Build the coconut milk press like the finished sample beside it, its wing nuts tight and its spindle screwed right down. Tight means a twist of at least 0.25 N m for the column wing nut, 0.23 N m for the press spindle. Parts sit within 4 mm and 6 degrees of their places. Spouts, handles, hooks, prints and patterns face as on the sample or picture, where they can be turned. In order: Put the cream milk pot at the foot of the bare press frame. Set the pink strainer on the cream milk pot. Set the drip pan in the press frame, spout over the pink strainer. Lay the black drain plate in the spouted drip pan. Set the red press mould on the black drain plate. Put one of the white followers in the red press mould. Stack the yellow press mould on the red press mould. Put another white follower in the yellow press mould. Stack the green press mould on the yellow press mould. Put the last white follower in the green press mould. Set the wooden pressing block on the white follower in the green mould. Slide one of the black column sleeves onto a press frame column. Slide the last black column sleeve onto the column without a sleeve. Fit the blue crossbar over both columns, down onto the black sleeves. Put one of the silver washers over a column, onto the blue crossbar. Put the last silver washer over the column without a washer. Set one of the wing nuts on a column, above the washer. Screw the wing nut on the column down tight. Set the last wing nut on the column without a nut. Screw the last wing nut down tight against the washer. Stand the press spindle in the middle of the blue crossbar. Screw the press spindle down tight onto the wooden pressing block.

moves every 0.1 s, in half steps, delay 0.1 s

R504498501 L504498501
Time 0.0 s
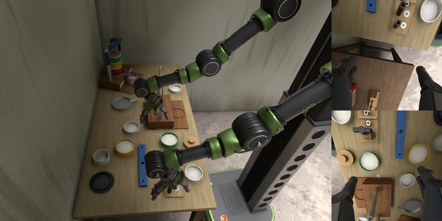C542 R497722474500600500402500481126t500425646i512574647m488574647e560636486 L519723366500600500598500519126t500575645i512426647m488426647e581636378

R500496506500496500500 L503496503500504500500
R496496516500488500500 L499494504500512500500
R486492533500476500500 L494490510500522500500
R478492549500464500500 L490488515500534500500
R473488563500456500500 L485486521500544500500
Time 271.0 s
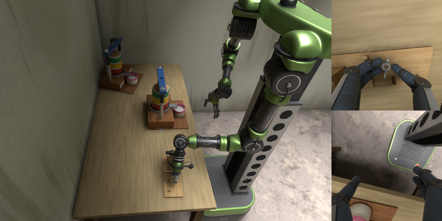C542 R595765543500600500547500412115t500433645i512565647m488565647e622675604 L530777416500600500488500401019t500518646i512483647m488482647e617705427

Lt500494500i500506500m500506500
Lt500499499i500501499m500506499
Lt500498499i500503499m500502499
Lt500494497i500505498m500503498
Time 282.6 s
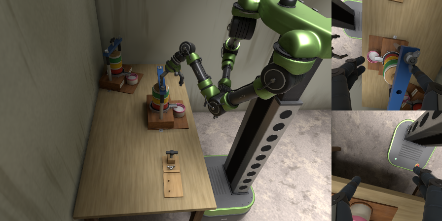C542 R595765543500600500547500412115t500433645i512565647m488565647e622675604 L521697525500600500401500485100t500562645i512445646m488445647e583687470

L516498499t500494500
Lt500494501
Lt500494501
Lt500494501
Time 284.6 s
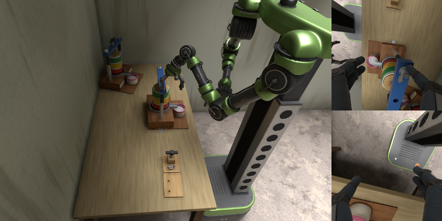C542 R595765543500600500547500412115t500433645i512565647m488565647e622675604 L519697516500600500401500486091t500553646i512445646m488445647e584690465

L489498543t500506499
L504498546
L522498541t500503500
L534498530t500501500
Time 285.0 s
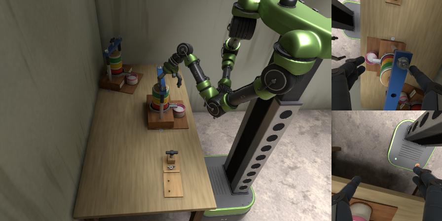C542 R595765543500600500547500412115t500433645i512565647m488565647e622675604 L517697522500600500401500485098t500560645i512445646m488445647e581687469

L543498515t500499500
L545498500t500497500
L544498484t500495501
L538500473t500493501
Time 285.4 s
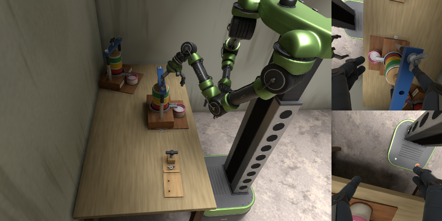C542 R595765543500600500547500412115t500433645i512565647m488565647e622675604 L523697525500600500401500486101t500562644i512445646m488445647e584688470

L525500461
L512502451t500492501
L495500450
L480500457t500497501
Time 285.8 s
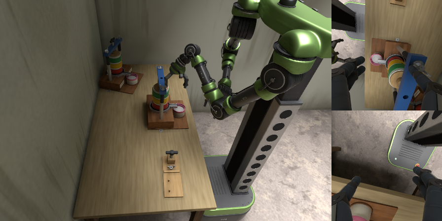C542 R595765543500600500547500412115t500433645i512565647m488565647e622675604 L526697520500600500401500487093t500555645i512445646m488445647e587691467

L468500469
L460500483t500502500
L457500500t500504500
L460500513t500505499
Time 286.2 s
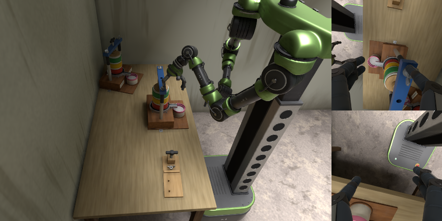C542 R595765543500600500547500412115t500433645i512565647m488565647e622675604 L522697516500600500401500486090t500551646i512445646m488445647e585691464

L468500528t500507499
L479498540t500507499
L496498545t500506499
L512498545
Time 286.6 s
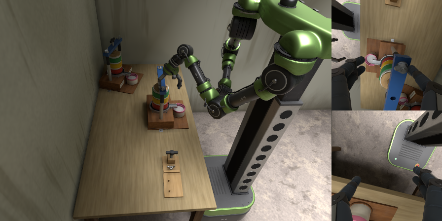C542 R595765543500600500547500412115t500433645i512565647m488565647e622675604 L517697519500600500401500485095t500557646i512445646m488445647e582689467

L529498535t500502500
L539498524
L544498506t500498500
L544498494t500496501
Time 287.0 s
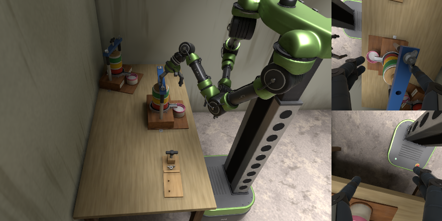C542 R595765543500600500547500412115t500433645i512565647m488565647e622675604 L520697525500600500401500485100t500562645i512445646m488445647e583687470

L533498492t500494501
Lt500492501
Lt500489502
Lt500487502
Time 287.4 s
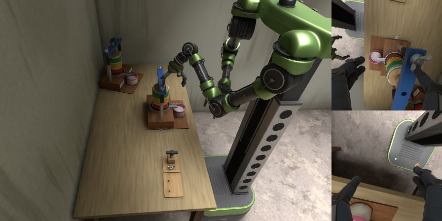C542 R595765543500600500547500412115t500433645i512565647m488565647e622675604 L524697525500600500401500486104t500565644i512445646m488445647e585689469

Lt500485502
Lt500483502
Lt500482502
L511498496t500481502
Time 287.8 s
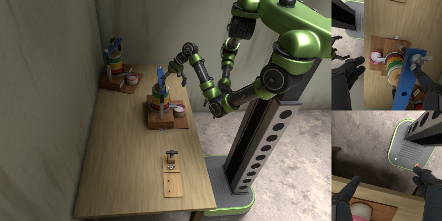C542 R595765543500600500547500412115t500433645i512565647m488565647e621675604 L524697525500600500401500486102t500564644i512445646m488445647e585689469

L511498496t500481502
L515498493t500480502
L519498491t500479502
L520498486
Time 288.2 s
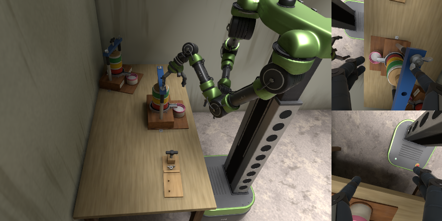C542 R594765543500600500547500412115t500433645i512565647m488565647e621675604 L524697524500600500401500486100t500562644i512445646m488445647e585689469

L521498482t500478502
Lt500477502
Lt500476502
L518498485t500475502
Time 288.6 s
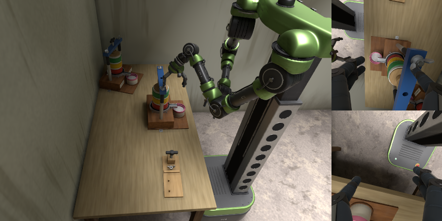C542 R594765544500600500547500412115t500433645i512565647m488565647e621675604 L525697524500600501401500488100t500562644i512445646m488445647e586690468

Lt500474502
Lt500473502
Lt500472502
L516500489t500482501i500507500m500505499
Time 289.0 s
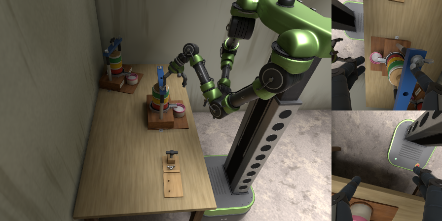C542 R594765544500600500547500412115t500433645i512565647m488565647e621675604 L525697524500600501401500489099t500561645i512445646m488445647e586690468

L513500496t500484501i500513501m500511500
L508500501t500486501i500512501m500511500
L501498506t500485501i500505500m500505500
L495494507i500503500m500505500
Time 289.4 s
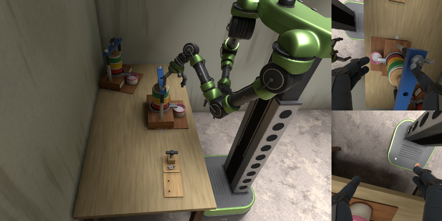C542 R595765543500600500547500412115t500433645i512565647m488565647e621675604 L525697524500600500401500488089t500561644i512456647m488454647e586690468

L497476505t500485501
L499458496500496502500t500485501
L502440479501496506500t500493501i500505500m500505500
L504444455501498514500t500484499i500514498m500514498
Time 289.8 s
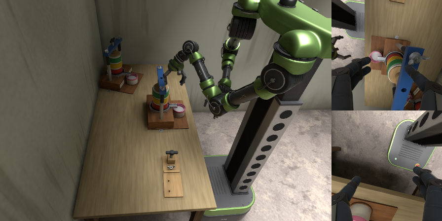C542 R595765543500600500547500412115t500433645i512565647m488565647e622675604 L524694525500600500401500487072t500547646i512457647m488458647e584688470

L504476420502500524500t500473495i500522496m500522496
L505518393503500530500t500499500i500496500m500496500
L506550377503500528500
L510566374504498522500
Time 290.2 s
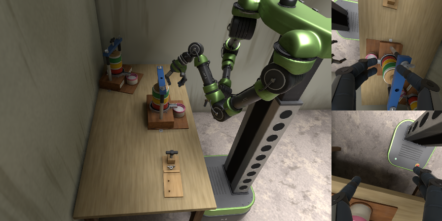C542 R595765543500600500547500412115t500433645i512565647m488565647e622675604 L524691513488599502402488486048t500533645i512468646m488468646e588692465

L512574376502496512500
L515580379500494502500
L515582381498492490500
L518584383497490484500m500499500
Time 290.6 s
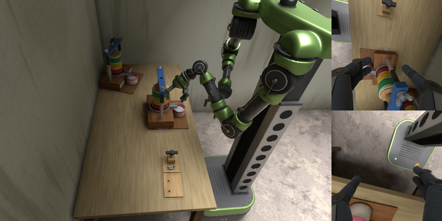C542 R595765543500600500547500412115t500433645i512565647m488565647e622675604 L525703494481598503403482484067t500543646i512459647m488459646e599701446

L520584383496488480500
L520586385496488478500
L522586384496490480500
L522586384497490484500
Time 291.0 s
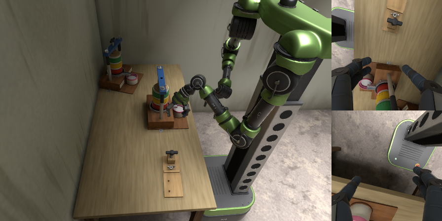C542 R595765543500600500547500412115t500433645i512565647m488565647e622675604 L528716475492600501403492478067t500543646i512459647m488458646e608704434

L524586386498492488500
L524588386499492492500
L525590388500494498500
L521594391502494500500
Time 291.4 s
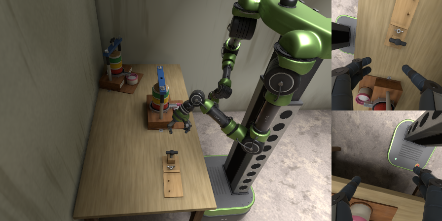C542 R595765543500600500547500412115t500433645i512565647m488565647e622675604 L532731457499600500403499474067t500543646i512459647m488458646e620705426

L514600398
L503608406500494502500
L493616416500496500500
L483614430500496500500
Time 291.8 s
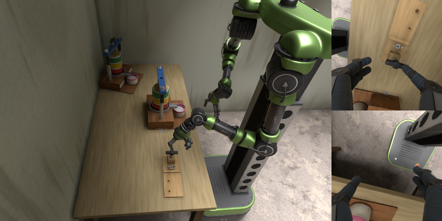C542 R595765543500600500547500412115t500433645i512565647m488565647e622675604 L533747441499600500404499471067t500543646i512458647m488458646e632704422

L482598446500496498500
L483572464
L488542480
L494520491
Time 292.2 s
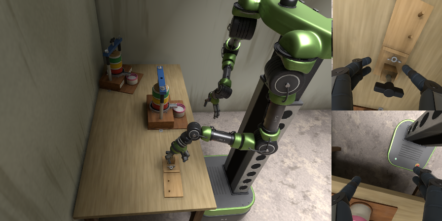C542 R595765543500600500547500412115t500433645i512565647m488565647e622675604 L531762433500600501405501470067t500543646i512458647m488458646e633704425

hold
hold
hold
L500516500
L500536500
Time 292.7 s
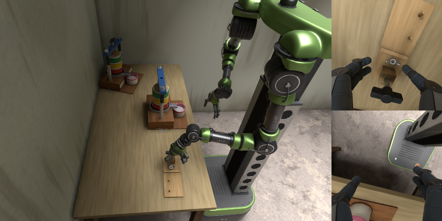C542 R595765543500600500547500412115t500433645i512565647m488565647e622675604 L530764432500600500405500469067t500543646i512458647m488458646e632704425

L500552500
L500558500
L500550500
L502538500
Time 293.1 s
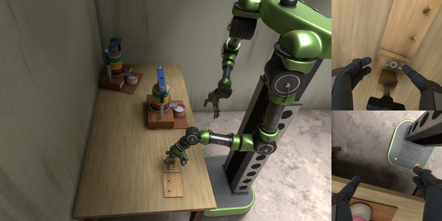C542 R595765543500600500547500412115t500433645i512565647m488565647e622675604 L530770432500600500405500469067t500543646i512458647m488458646e631704425

L500524502
L501512506
L500506510
L501504514
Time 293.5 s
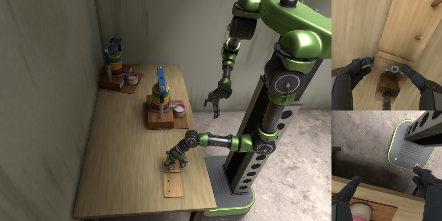C542 R595765543500600500547500412115t500433645i512565647m488565647e622675604 L530775433500600500405500469067t500543646i512458647m488458646e630704425

L497502515
L495500515
L495500515
L497500517
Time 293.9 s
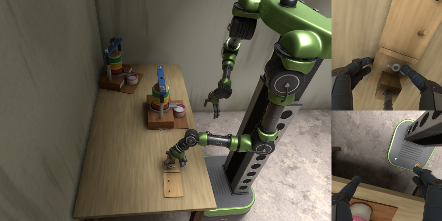C542 R595765543500600500547500412115t500433645i512565647m488565647e622675604 L529776435500600500405500469067t500543646i512458647m488458646e629704425

L501500516
L505500515
L510500512
L514500510
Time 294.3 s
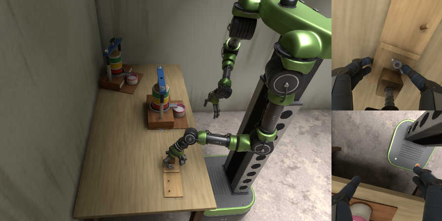C542 R595765543500600500547500412115t500433645i512565647m488565647e622675604 L529776438500600500405500469067t500543646i512458647m488458646e629704424

L516500507
L516500507
hold
L506498501
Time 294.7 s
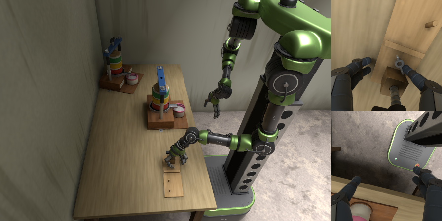C542 R595765543500600500547500412115t500433645i512565647m488565647e622675604 L531776439500600500405500469068t500543646i512458647m488458646e630704424

L500488498
L495478495
L492470491
L488468488500502500500
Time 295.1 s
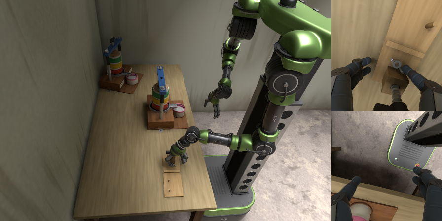C542 R595765543500600500547500412115t500433645i512565647m488565647e622675604 L531775439500600500405500469068t500543646i512458647m488458646e630704424

L480476481498504500500
L473488474498504500500
L470498471500504500500
L470500471500504502500
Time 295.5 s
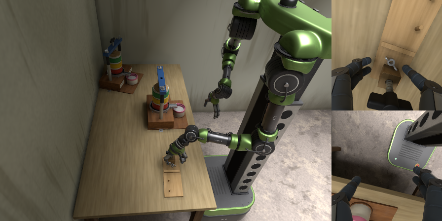C542 R595765543500600500547500412115t500433645i512565647m488565647e622675604 L529771437500600500404500471068t500543646i512458647m488458646e629704424

L480502479
L490500488
hold
hold
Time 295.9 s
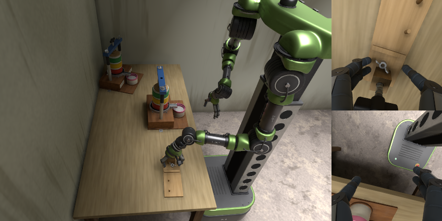C542 R595765543500600500547500412115t500433645i512565647m488565647e622675604 L525771433499600500404499472068t500543646i512458647m488458646e627704426

hold
L512500510500498500500
L524500520500492498500
L536502532500488498500
